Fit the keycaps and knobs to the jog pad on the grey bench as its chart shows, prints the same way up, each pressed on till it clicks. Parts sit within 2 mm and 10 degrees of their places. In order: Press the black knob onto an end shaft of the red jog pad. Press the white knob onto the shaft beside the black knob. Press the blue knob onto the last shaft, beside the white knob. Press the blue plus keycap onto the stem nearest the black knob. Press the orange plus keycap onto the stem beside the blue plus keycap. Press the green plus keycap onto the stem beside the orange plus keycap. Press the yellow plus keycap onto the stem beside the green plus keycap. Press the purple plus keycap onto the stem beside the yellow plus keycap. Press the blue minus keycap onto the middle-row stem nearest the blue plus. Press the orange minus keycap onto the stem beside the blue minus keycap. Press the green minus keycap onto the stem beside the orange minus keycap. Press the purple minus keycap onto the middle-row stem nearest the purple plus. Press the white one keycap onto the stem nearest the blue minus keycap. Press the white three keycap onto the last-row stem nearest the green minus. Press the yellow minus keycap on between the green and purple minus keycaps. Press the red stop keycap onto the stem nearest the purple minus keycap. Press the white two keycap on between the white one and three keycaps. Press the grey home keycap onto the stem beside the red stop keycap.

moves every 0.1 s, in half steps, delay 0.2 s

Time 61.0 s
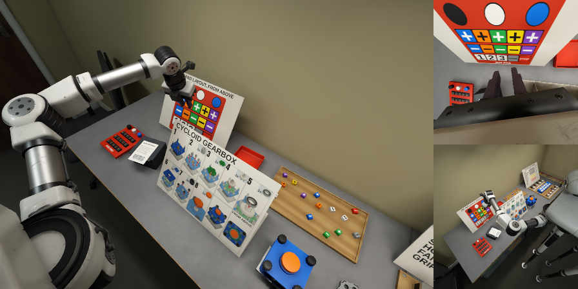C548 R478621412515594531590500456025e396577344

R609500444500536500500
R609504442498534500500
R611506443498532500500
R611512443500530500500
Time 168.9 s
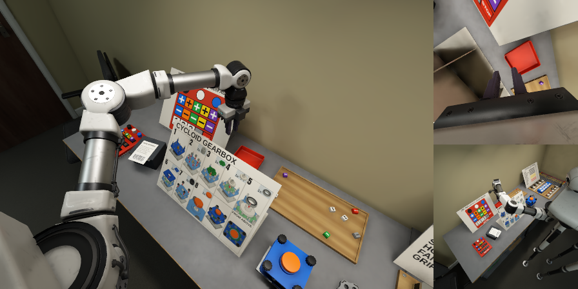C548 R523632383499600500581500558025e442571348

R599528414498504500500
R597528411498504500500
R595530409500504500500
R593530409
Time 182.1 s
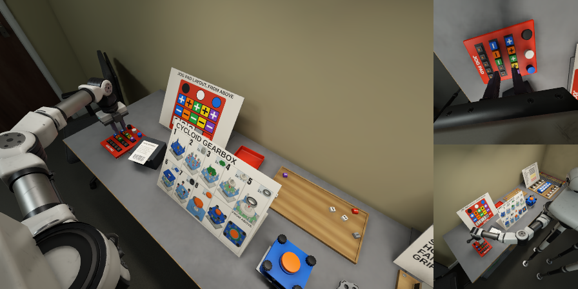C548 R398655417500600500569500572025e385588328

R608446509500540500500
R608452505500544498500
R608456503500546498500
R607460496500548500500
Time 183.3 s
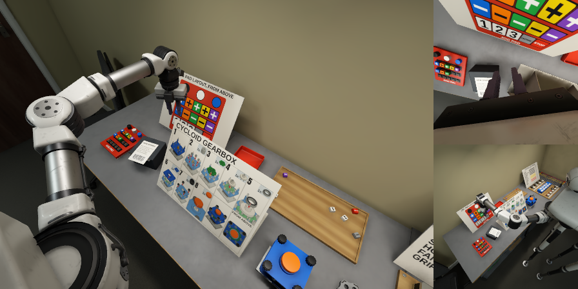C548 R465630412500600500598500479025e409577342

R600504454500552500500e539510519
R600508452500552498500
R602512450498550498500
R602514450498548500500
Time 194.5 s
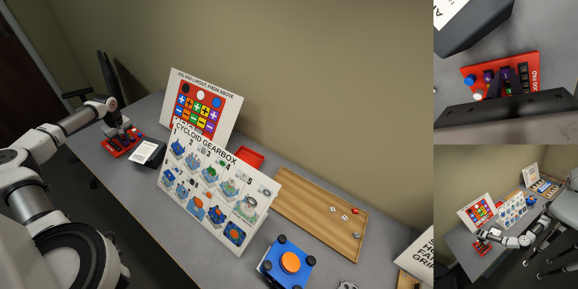C548 R396672409500600501435500424017e377600321

R500492500
hold
hold
hold
hold
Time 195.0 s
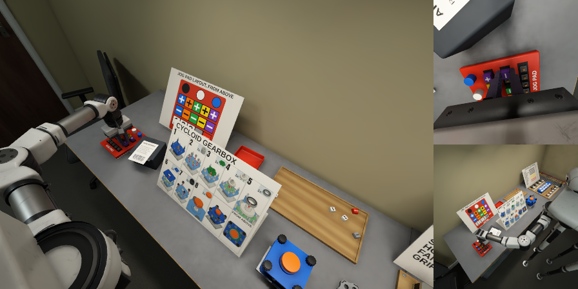C548 R396672409500600500435500424017e377600321

R500498500
R500500500500500500510
R500500500500500500508
hold
hold
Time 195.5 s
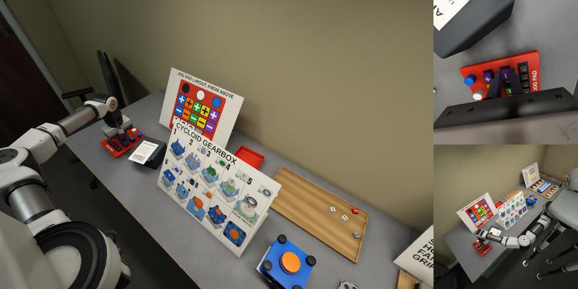C548 R396672409500600500435500424017e377600321

R500496500
R500474500
R504444498
R518412499500498500500
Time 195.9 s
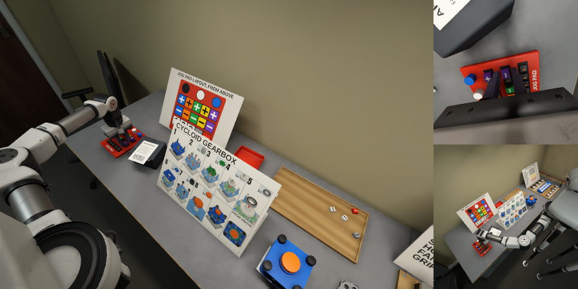C548 R396671409500600500435500424025e377599321

R538394503
R562394505498496498500
R584404505496492496500
R600418506494488494500
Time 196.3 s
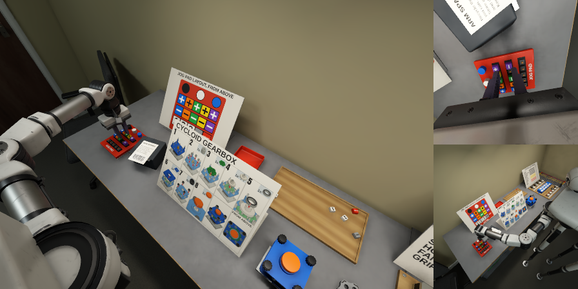C548 R402652409500600500436500423025e379588322

R610428505494486494500
R616440503494486494500
R618448501495484492500
R620456500495484492500
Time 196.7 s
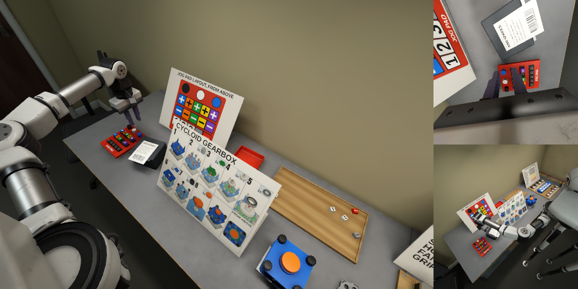C548 R423635410504600497444500417025e387581328

R623462498495484492500e552478532
R625468494495482490500
R625472492497482490500
R627478488497482490500
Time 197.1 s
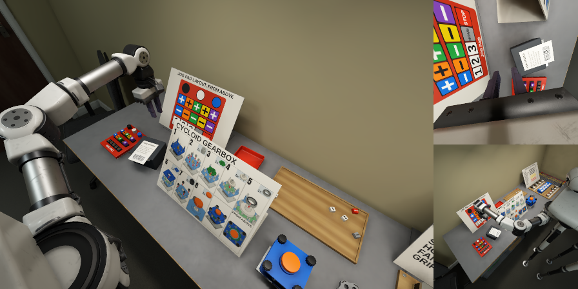C548 R449626409510599494454500411025e398576335

R628484482495482490500
R626494474495482490500
R625500470497484492500
R623504464499484492500
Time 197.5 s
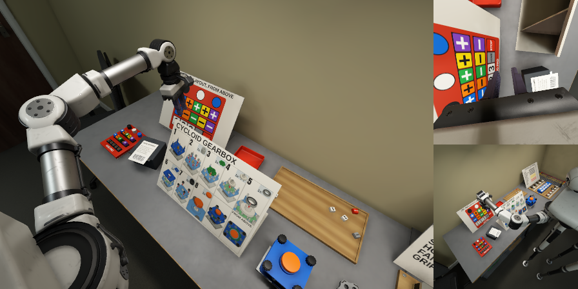C548 R476622406518598493466500406025e408575341

R624508460499484490500
R622514454499486490500
R618518451499488492500e547498516
R617522447499488492500e549496514
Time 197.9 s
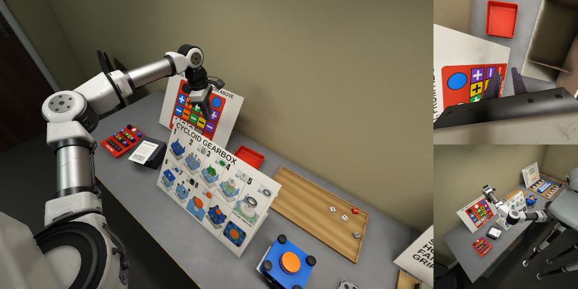C548 R502624398525597494478500402025e418576345

R615524443498488494500
R615526441498490494500
R613528439500492494500
R613528437500494496500
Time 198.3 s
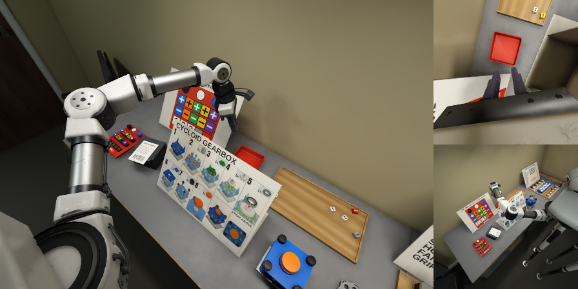C548 R527628386530595496486500401025e430575348

R612528435500494496500
R612530435
R610532434500496498500
R610534432500496498500
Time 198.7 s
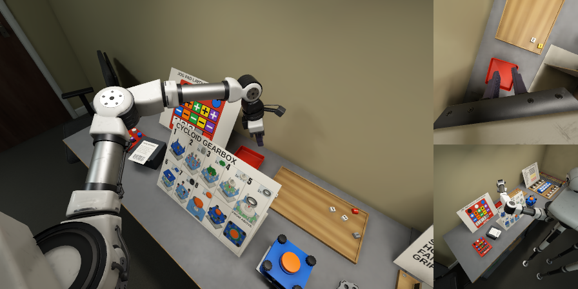C548 R551635373533594497491500400025e446576350

R608534430
R608534430
R606536430
R606538430
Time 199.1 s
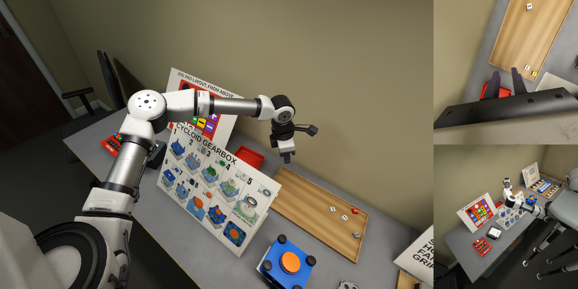C548 R574642358533594498493500400025e467579349

R606538430
R604538430
R602540432
R589540439
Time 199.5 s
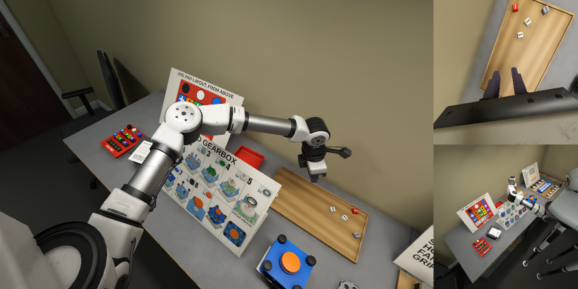C548 R596649343534594498493500400025e489585341

R574538450
R549534470
R525530484
R508522495
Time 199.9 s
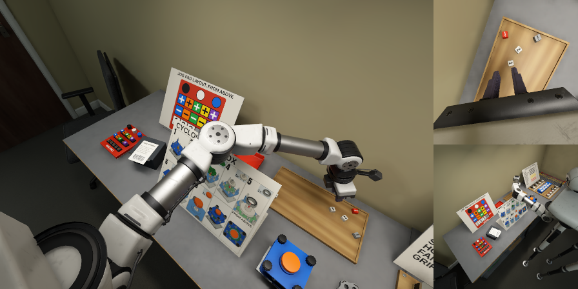C548 R614658331534594498493500400025e505592332

R502516498498500500500
hold
hold
hold
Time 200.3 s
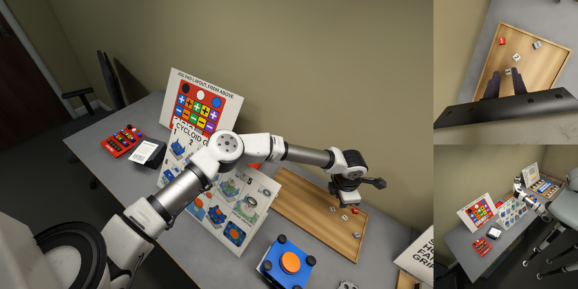C548 R616662329534594497493500400025e506594331

hold
hold
Re502476494
Re507462489
R500500498e509454483
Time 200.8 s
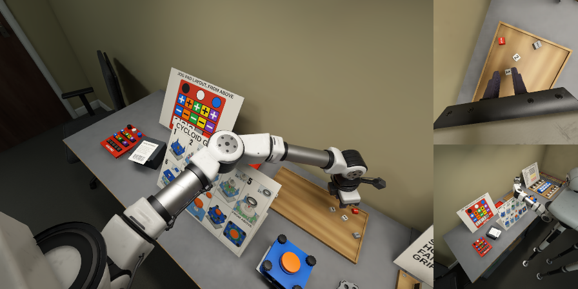C548 R616662330534594497493500400025e506592331

Re507460483
Re510462481
Re509470483
hold
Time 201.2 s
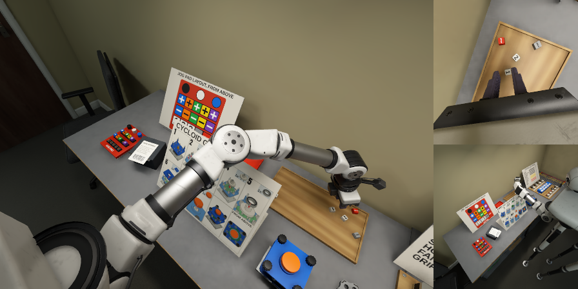C548 R616662329534594497493500400025e508584327

hold
hold
R500518500
R498538498
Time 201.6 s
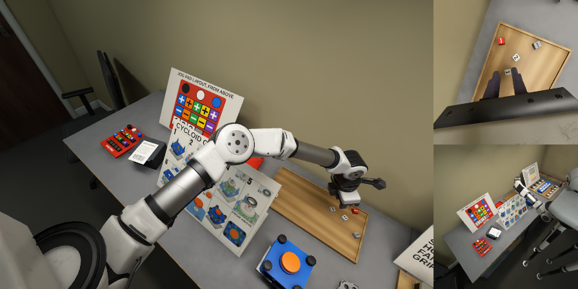C548 R616662330534594497493500400025e509582326

R498552498
R500552500
R500544500
R500532500
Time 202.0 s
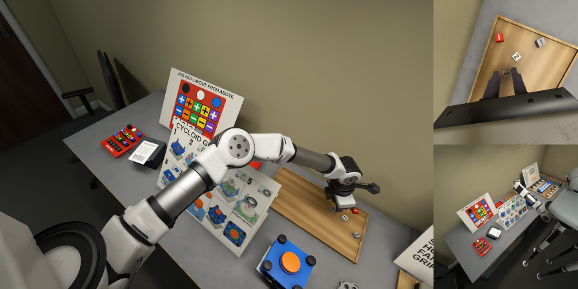C548 R616671329534594497493500400025e510587326

R500520500
R500514500
hold
hold
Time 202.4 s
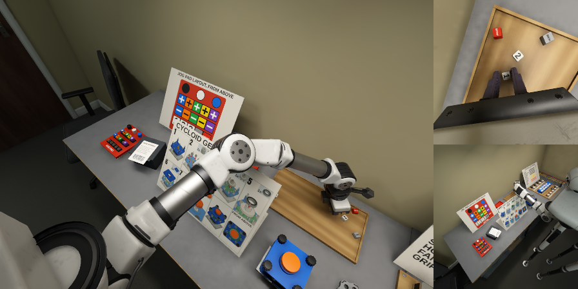C548 R616676329534594497493500400025e511590326

R500502498502500500484
hold
R500502498500500500500
R500502500
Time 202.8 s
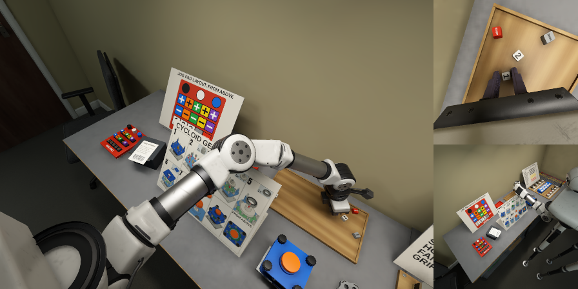C548 R616677329534594498493501400026e511590326

hold
hold
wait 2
R498476500
R494448504
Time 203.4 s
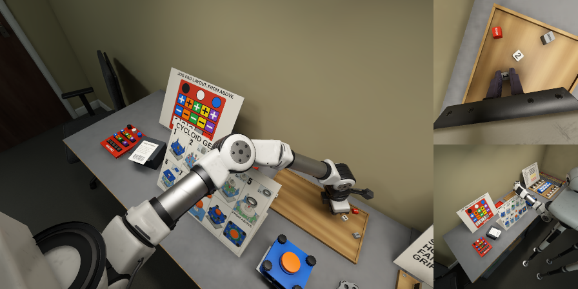C548 R616677329534594498493500400017e511590326

R470418520500496500500
R441410537500494500500e432438543
R416414553500490500500e407444557
R403428561498486500500e397452556
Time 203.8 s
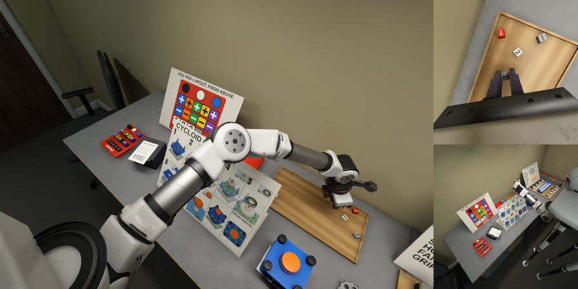C548 R609662333535594499495501400017e503579330

R399438564498482500500e392462552
R394444566500478502500e388482549
R394450566500476502500e384500547
R394454568500474500500e385504539
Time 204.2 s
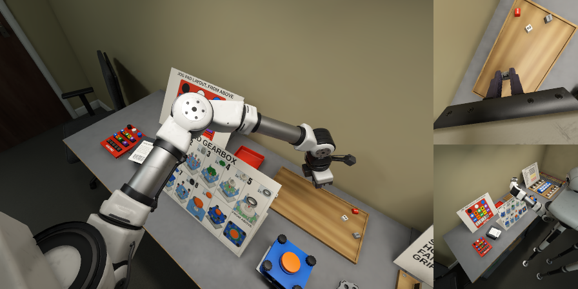C548 R588649346534594503508501400017e480571342

R394456568500474500500e387514533
R392458568500472500500e392502520
R394462566498468500500e399504512
R394462566498466500500e403500504
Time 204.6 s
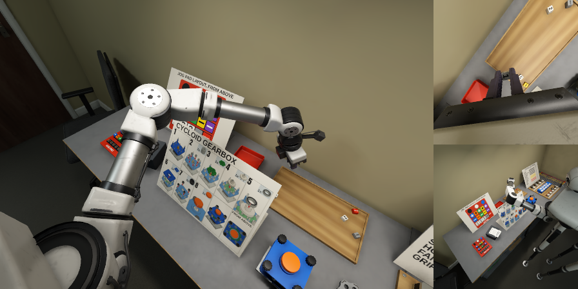C548 R566639360534594510527501404017e456572348

R394464566500466502500e408500499
R395464564500466502500e412504495
R397466562500466500500e419498490
R397466564500464500500e423490484
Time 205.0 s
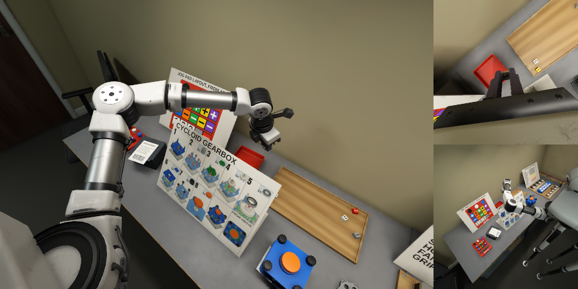C548 R544631373530594517549500413017e436572348

R397466562500462502500e429506486
R397468560500462500500e433504483
R397470558500460500500e440490477
R397468558500458500500e448486476
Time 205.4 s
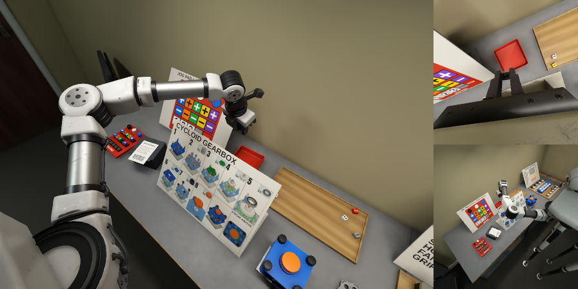C548 R522624386525594525571500429017e421572345

R397470554500458502500e451506482
R398476552500456502500e453508482
R398482550500454500500
R396484546500454500500
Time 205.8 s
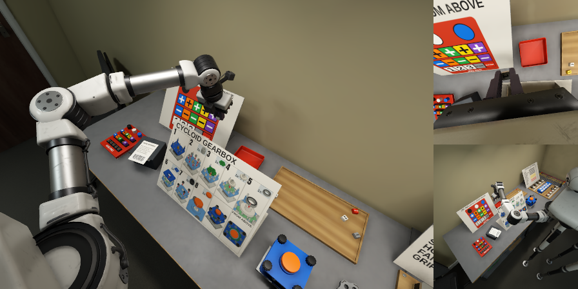C548 R501618398516594531589500455017e409572340

R395490540500454500500
R393496536500454500500
R391504533500454502500
R389510529498454502500e464512479
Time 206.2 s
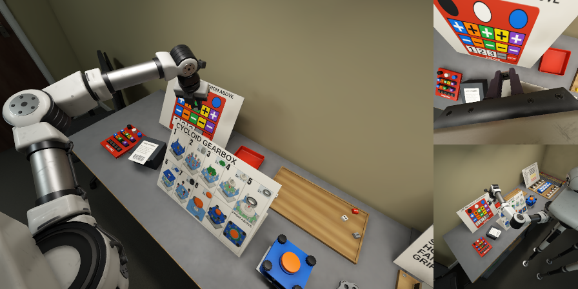C548 R478616407505594535599499487017e401570335

R388516523500454500500e459534485
R386524519500456500500
R384530515500458500500
R385536513500460500500
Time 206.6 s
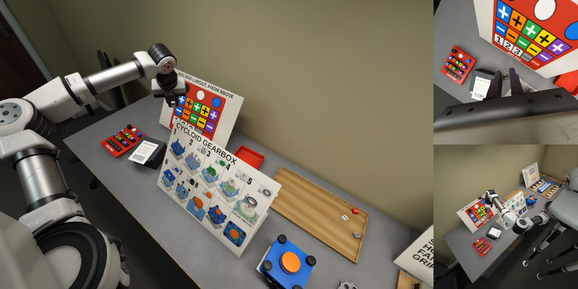C548 R455619412494594534598499520017e392574330

R387540509500460500500
R387546507500462502500
R385548505500466502500
R385552505500468500500
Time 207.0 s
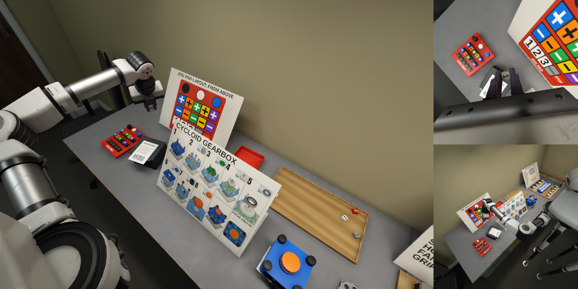C548 R430627415484594531588499548017e384577324

R383556503500470500500
R384560501500472500500
R384564499500476500500
R388566499500478500500
